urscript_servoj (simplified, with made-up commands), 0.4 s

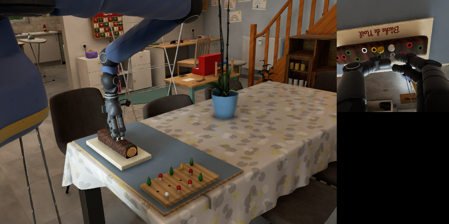R joints 86 20 -117 100 -62 -9 -60, 677 -24 117, 0 1 -100, -65 -76 -1, 4, tips 0 -16 158, 15 13 161, -15 9 159. Torso joints 894. Camera -398 -737 670, 87 36 -34, 37 -93 -4
servoj([1.4975, 0.3494, -2.0415, 1.7529, -1.0884, -0.1633, -1.0545])
rq_move(248)
set_thumb([0.000, -0.016, 0.158])
set_index([0.015, 0.013, 0.161])
set_middle([-0.015, 0.009, 0.159])
set_torso([0.894])

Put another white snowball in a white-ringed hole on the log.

servoj([1.4859, 0.3428, -2.0451, 1.7420, -1.0816, -0.1718, -1.0585])
rq_move(255)
set_thumb([0.000, -0.013, 0.157])
set_index([0.015, 0.009, 0.159])
set_middle([-0.015, 0.008, 0.159])
